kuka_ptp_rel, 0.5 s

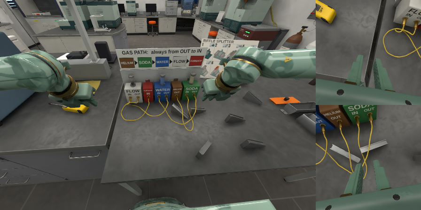R joints 130 57 -122 126 -125 80 -133, 469 -253 182, 42 -1 -91, 1 -100 2, 22. L joints 121 58 -111 125 103 -87 94, 472 244 187, 42 -1 -91, -1 -100 0, 22. Torso joints 354. Base. Camera 141 -7 493, 70 -6 -71, -8 -100 0

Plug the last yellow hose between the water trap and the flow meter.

END
